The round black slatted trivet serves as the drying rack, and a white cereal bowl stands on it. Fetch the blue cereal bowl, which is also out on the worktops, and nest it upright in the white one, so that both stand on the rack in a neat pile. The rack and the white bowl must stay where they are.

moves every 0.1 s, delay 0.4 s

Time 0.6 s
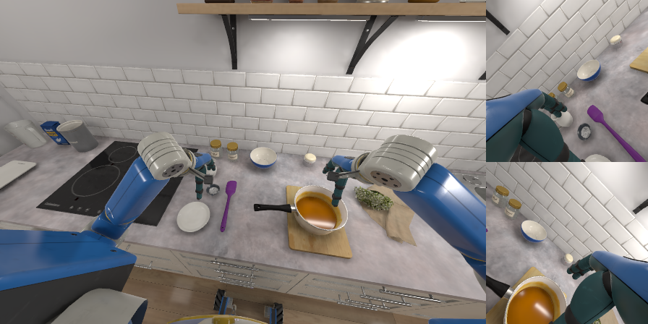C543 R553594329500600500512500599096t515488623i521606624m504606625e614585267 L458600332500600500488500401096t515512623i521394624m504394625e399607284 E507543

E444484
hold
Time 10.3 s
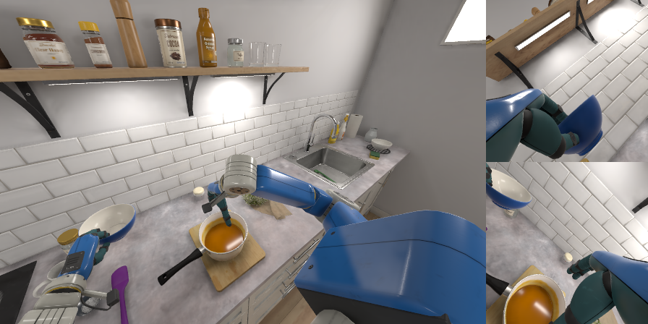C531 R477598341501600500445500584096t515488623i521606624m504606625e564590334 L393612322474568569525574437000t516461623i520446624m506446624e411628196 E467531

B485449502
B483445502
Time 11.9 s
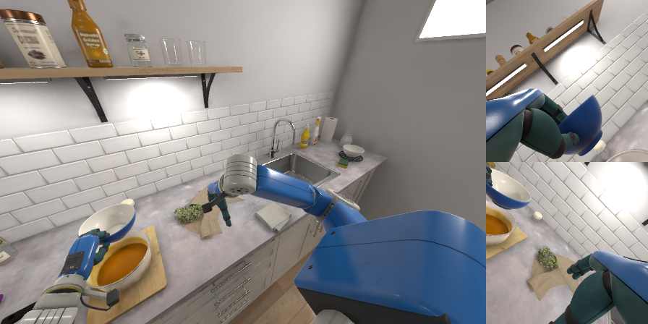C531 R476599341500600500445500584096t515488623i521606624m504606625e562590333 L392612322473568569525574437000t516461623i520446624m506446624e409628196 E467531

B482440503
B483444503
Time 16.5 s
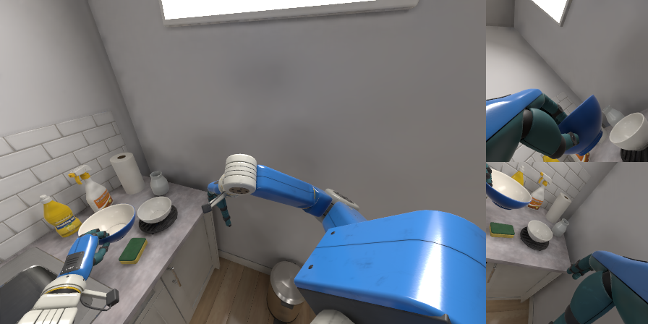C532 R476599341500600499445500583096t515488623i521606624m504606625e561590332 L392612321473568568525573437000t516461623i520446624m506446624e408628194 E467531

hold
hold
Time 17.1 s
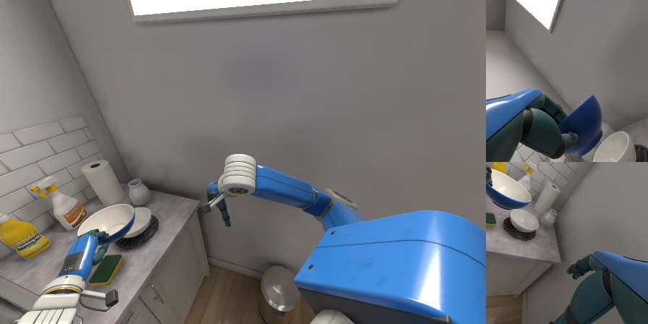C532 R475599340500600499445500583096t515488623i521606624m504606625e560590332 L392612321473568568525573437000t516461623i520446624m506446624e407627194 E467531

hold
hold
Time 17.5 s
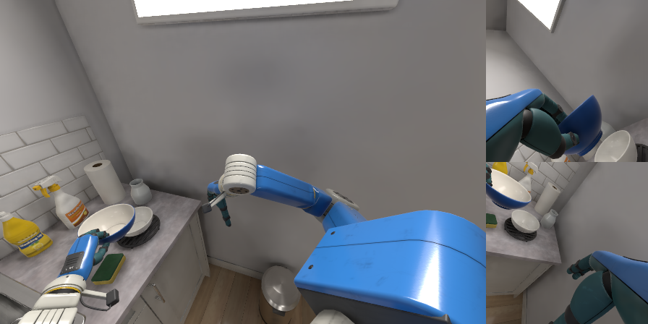C531 R476598341500600500445500584096t515488623i521606624m504606625e563590333 L392612322473568569525574437000t516461623i520446624m506446624e409628196 E467531

L497500506
L494502514
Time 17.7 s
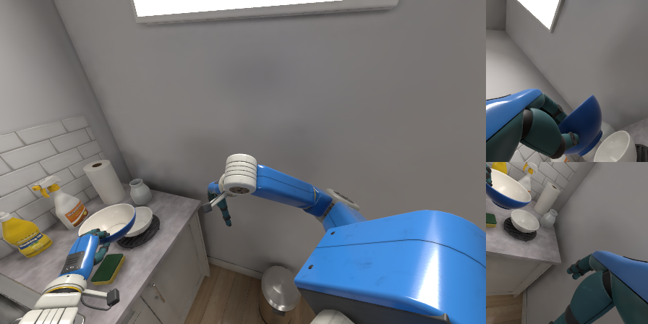C532 R476599341500600500445500584096t515488623i521606624m504606625e562590333 L392612322473568568525573437000t516461623i520446624m506446624e409628195 E467531

L491503523
L489504527502501501500
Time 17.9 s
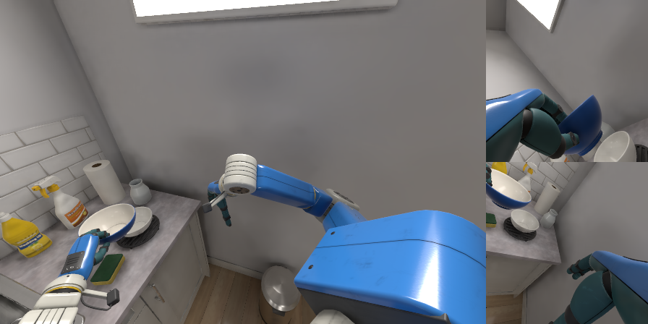C532 R476599341500600500445500584096t515488623i521606624m504606625e562590333 L392612322473568568525573437000t516461623i520446624m506446624e409628195 E467531

L487506533
L486508536
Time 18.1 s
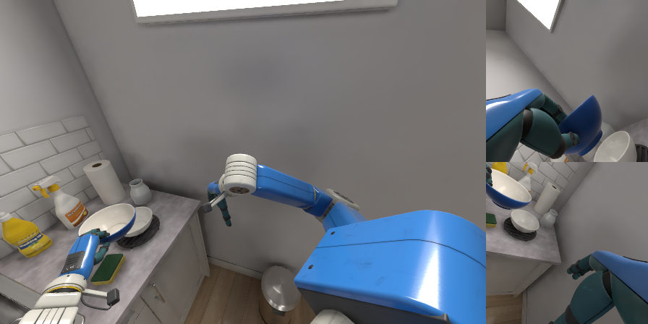C531 R476599341500600500445500584096t515488623i521606624m504606625e562590333 L392612323473568568525573437000t516461623i520446624m506446624e409628196 E467531

L485509537
L486511535502500501500
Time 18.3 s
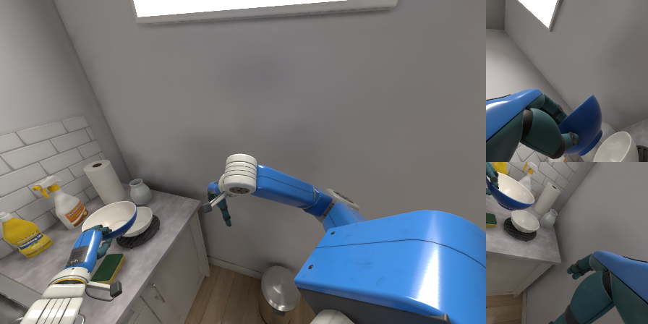C531 R476599341500600500445500584096t515488623i521606624m504606625e562590333 L390613327473568568525573437000t516461623i520446624m506446624e408627201 E467531

L488513529
L491513522
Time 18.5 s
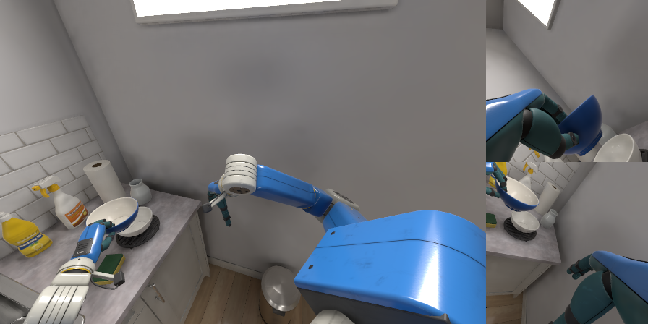C532 R476599341500600500445500584096t515488623i521606624m504606625e562590333 L387615334474567569524574437000t516461623i520446624m506446624e407627206 E467531

L494510515
L496507510
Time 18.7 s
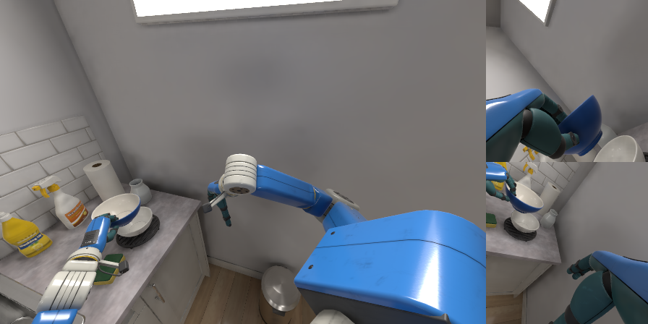C532 R476599341500600500445500584096t515488623i521606624m504606625e562590333 L384617342474567569524574437000t516461623i520446624m506446624e407626213 E467531

L498503505
hold
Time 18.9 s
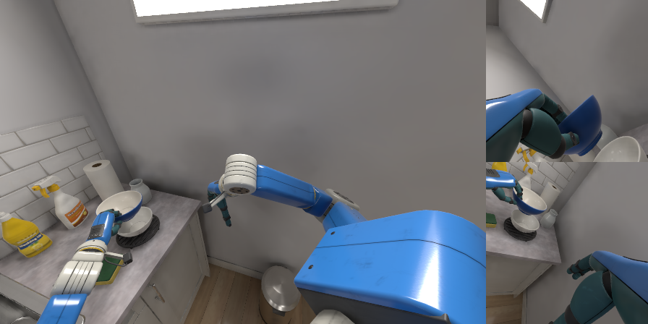C532 R476599341500600500445500584096t515488623i521606624m504606625e562590333 L382621349473566570523575438000t516461623i520446624m506446624e407625219 E467531

hold
hold
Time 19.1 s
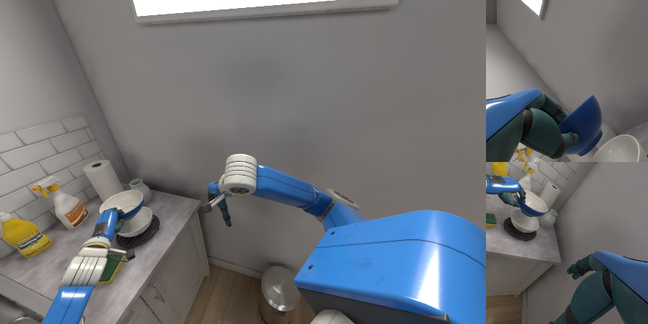C532 R476599341500600500445500584096t515488623i521606624m504606625e562590333 L380623353473566570523575438000t516461623i520446624m506446624e408625222 E467531

L500498497501501500500
L500499498
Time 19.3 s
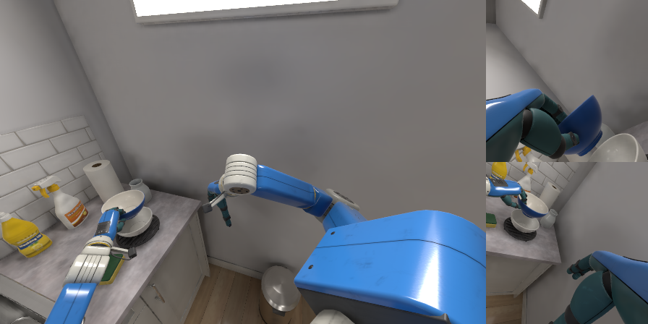C532 R476599341500600500445500584096t515488623i521606624m504606625e562590333 L379625354473566570523575438000t516461623i520446624m506446624e409624224 E467531

L500505499500500500500
L500512499498500499500
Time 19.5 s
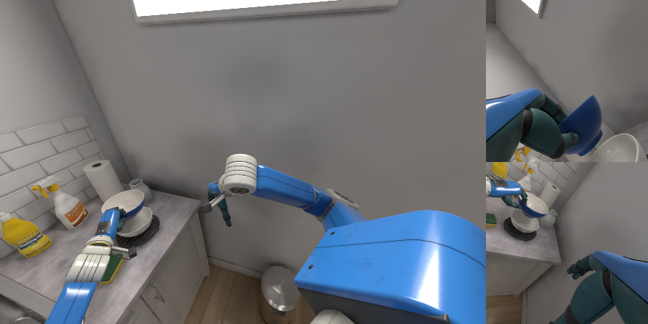C532 R476599341500600500445500584096t515488623i521606624m504606625e562590333 L379625354473566570523575438000t516461623i520446624m506446624e409624224 E467531

L500519498496500498500
L500522498495500498500
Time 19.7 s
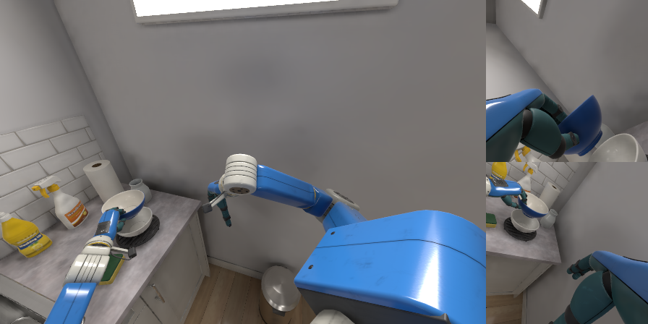C532 R476599341500600500445500584096t515488623i521606624m504606625e562590333 L379625354474566570523575438000t516461623i520446624m506446624e408624224 E467531

L500522497494500498500
L501519497494500498500
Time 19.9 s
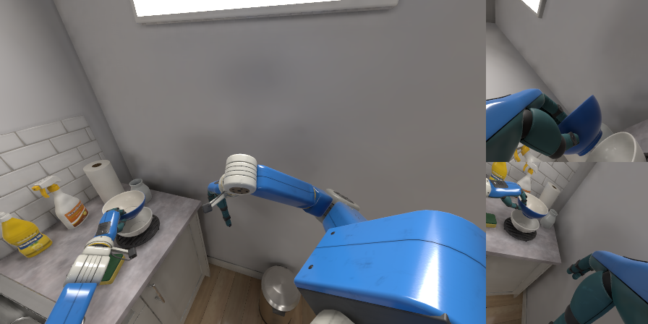C532 R476599341500600500445500584096t515488623i521606624m504606625e562590333 L379627355474567570523574437000t516461623i520446624m506446624e409624224 E467531

L501516496495500498500
L501513496496500498500
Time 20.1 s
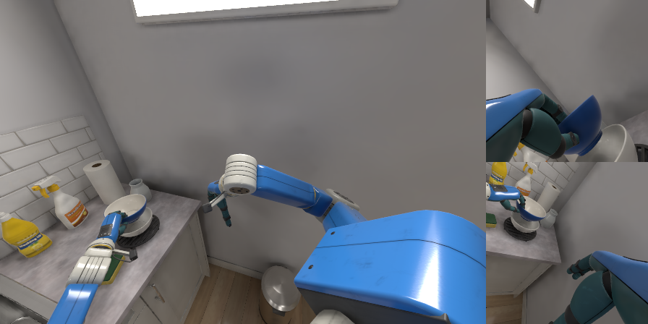C532 R476599341500600500445500584096t515488623i521606624m504606625e562590333 L379632354475570567524572435000t516461623i520446624m506446624e408624224 E467531

L501508497
L501503498t505467482i499522489m499513493
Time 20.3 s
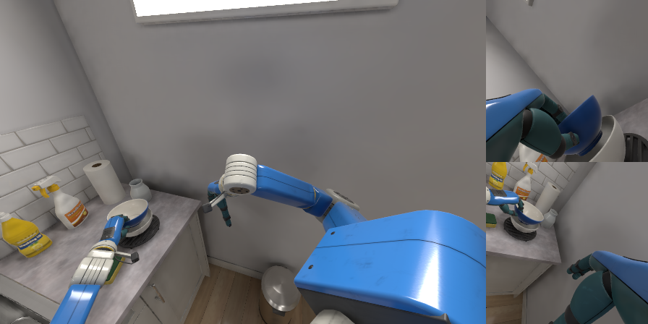C532 R476599341500600500445500584096t515488623i521606624m504606625e562590333 L379637354477573564526568431000t516461623i520446624m506446624e408624224 E467531

L501500498
Lm500511494
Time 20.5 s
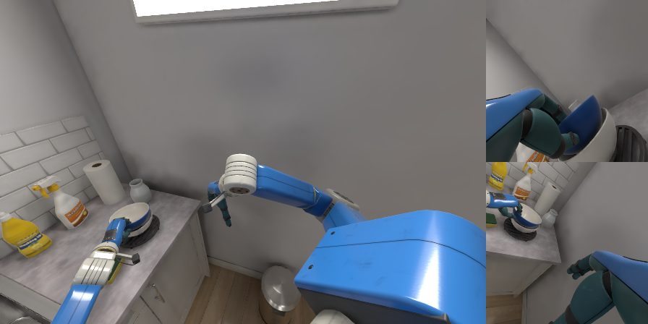C532 R476599341500600500445500584096t515488623i521606624m504606625e562590333 L380641354478576561527565429000t516461623i520446624m506446624e408624224 E467531

L500498498i498521489m502507496
hold
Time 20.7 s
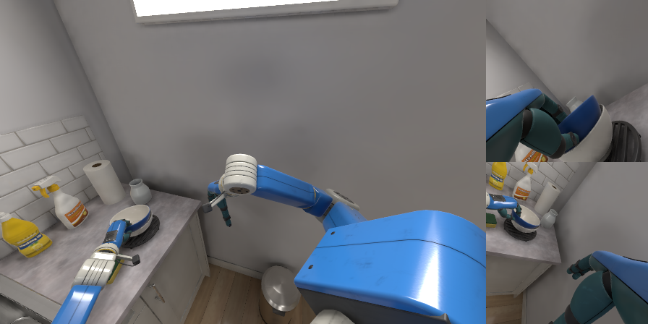C532 R476599341500600500445500584096t515488623i521606624m504606625e562590333 L380643354478577560527564428000t516461623i520446624m506446624e407623224 E467531

Lm502509495
Li497519491m501510495
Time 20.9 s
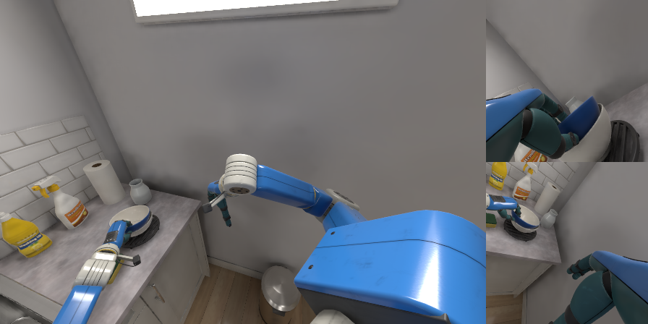C532 R476599341500600500445500584096t515488623i521606624m504606625e562590333 L380643354478577560527564428000t516461623i521446624m502447624e408624224 E467531

hold
L502497499m501511494
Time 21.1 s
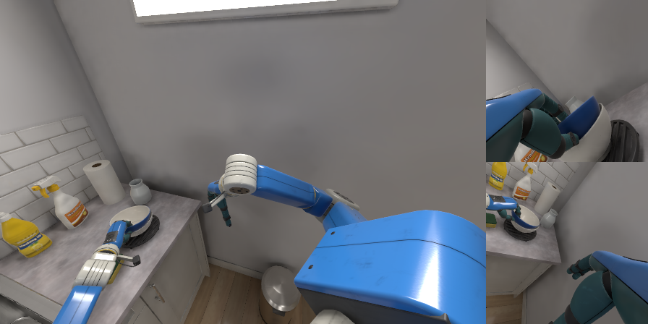C532 R476599341500600500445500584096t515488623i521606624m504606625e562590333 L379643353478577560527564428000t516461623i522446624m503446624e407624224 E467531

L502496498i498522489m502510495
hold
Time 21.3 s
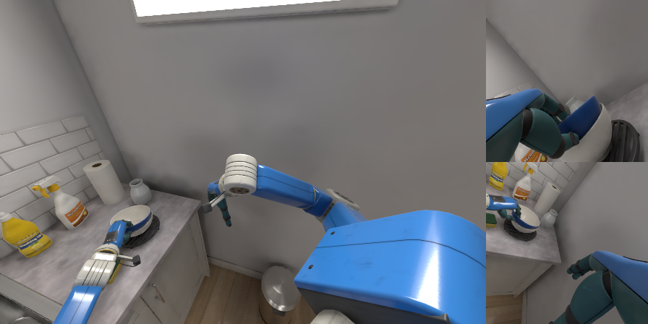C532 R476599341500600500445500584096t515488623i521606624m504606625e562590333 L379643354478577560527564428000t516461623i523446624m504445624e408624224 E467531

hold
Li498521490m501512494
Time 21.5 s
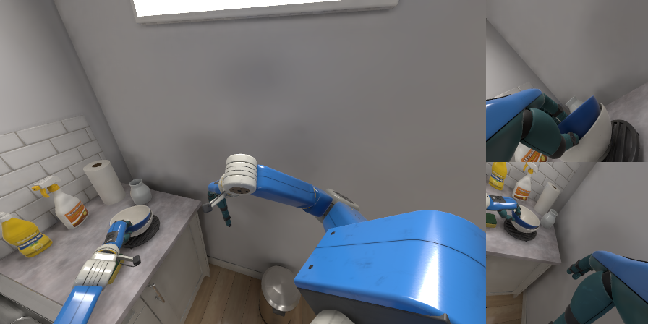C532 R476599341500600500445500584096t515488623i521606624m504606625e562590333 L380643354478577560527564428000t516461623i521446624m503446624e408624224 E467531

hold
L501498499t502482493i499511496m500506497
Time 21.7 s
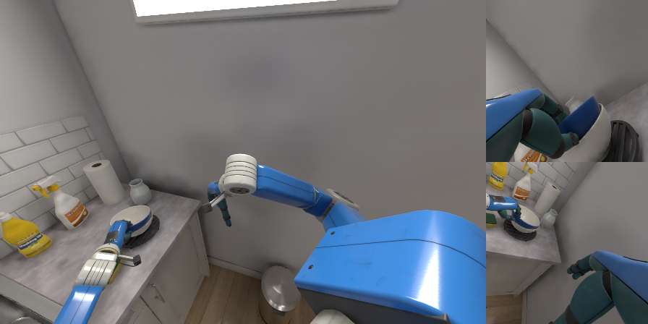C532 R476599341500600500445500584096t515488623i521606624m504606625e562590333 L380643353478577560527564428000t516461623i521446624m504446624e408624224 E467531

Lt499500500i501500500m499500500
L500496498t500502500i501498500m499497500
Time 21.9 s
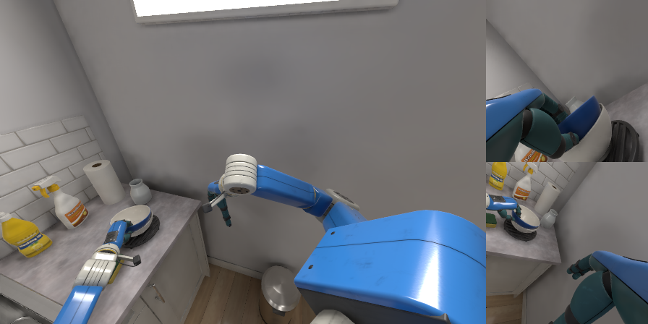C532 R476599341500600500445500584096t515488623i521606624m504606625e562590333 L380643353478577560527564428000t516461623i522446624m504446624e408624224 E467531

L500496498t500503500i501496500m500496500
L500497498t500503500m500496500
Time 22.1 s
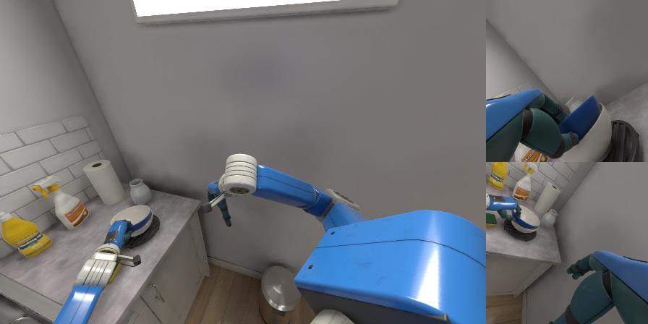C532 R476599341500600500445500584096t515488623i521606624m504606625e562590333 L380643353478577560527564428000t516461623i520446624m506446624e408624224 E467531

Lm500497500
L500497499498500499500t500501499e491494501
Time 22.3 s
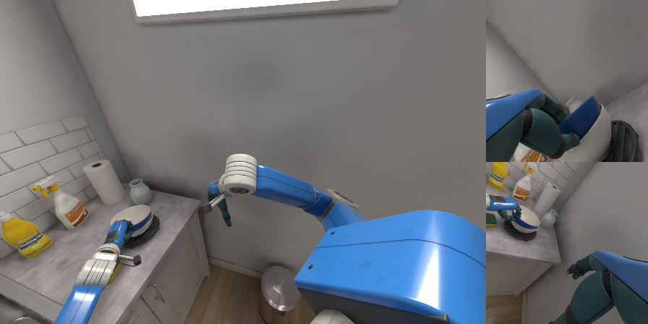C532 R476599341500600500445500584096t515488623i521606624m504606625e562590333 L380643354478577560527564428003t516463623i521444625m505445625e408624224 E467531

L500495499495500498500
L500493499491500497500t500501500m500499500
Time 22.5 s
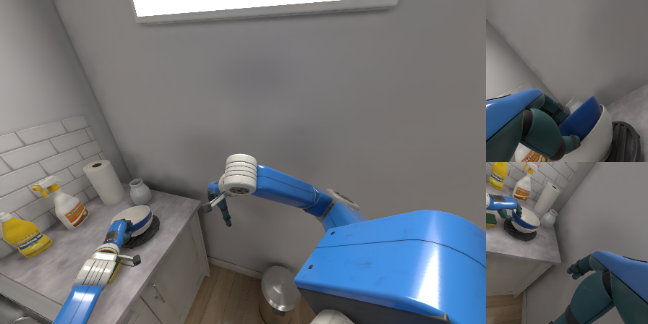C532 R476599341500600500445500584096t515488623i521606624m504606625e562590333 L380642354478577560527564428007t516465623i522442625m505443625e408624224 E467531

L500492499489500496500
L500491499488500496500
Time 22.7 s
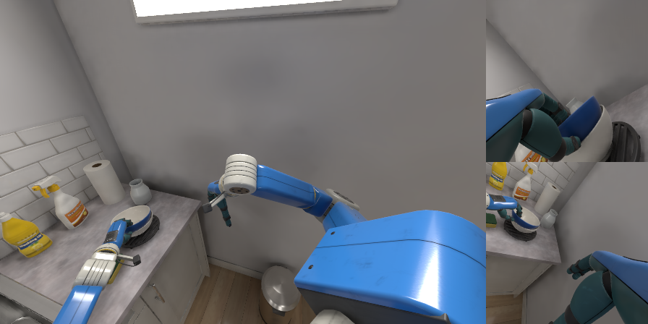C531 R476599341500600500445500584096t515488623i521606624m504606625e562590333 L380642354478577560527564428010t516466623i522441625m505441625e408624224 E467531

L500492499488500496500
L500492500489499496500t500498500
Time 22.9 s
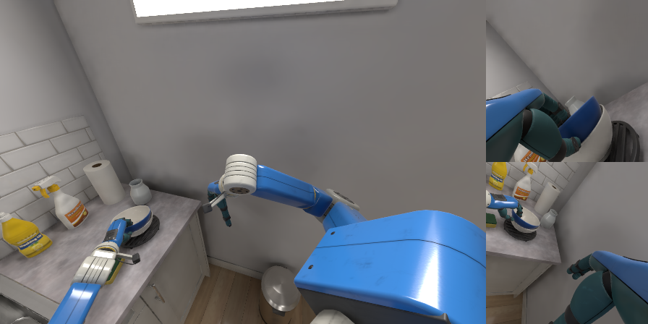C532 R476599341500600500445500584096t515488623i521606624m504606625e562590333 L380642354479580557528561426011t516467623i522441625m505440625e405622225 E467531

L500493500491499496500
L500495499494500498500t499500500i499498500m500499500
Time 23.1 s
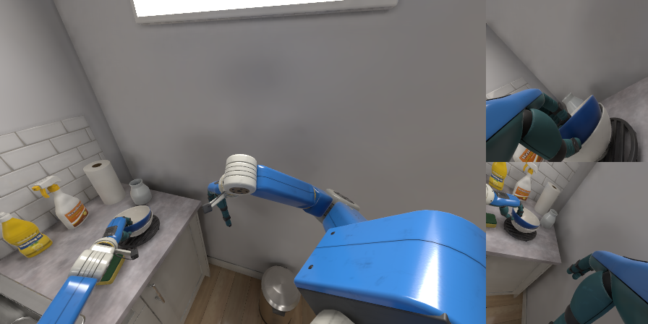C532 R476599341500600500445500584096t515488623i521606624m504606625e562590333 L380641353482585550530553421013t516468623i522441625m505440625e401619226 E467531

Lt499501501
Lm500499501
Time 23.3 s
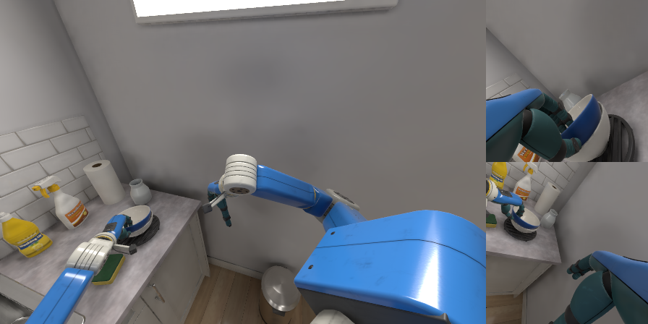C531 R476599341500600500445500584096t515488623i521606624m504606625e562590333 L380639353484589543531546417012t516468623i522441625m505440625e397616228 E467531

Li500499501
Lt500501500
